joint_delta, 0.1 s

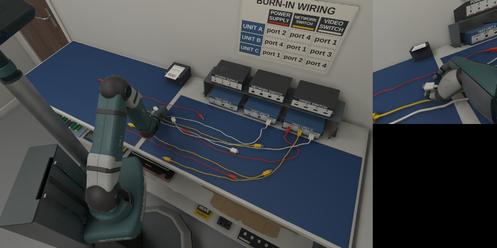R joints -74 48 124 -57 70, 184 568 876, -37 77 -52, 90 43 0, 22, tips 15 21 124, 15 73 126, 6 43 74. Torso joints 632. Base. Camera 377 -310 1819, -3 62 -78, 99 -8 -10

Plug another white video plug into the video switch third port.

R496514490495502499t500500500i500500500m500500500 B500500500
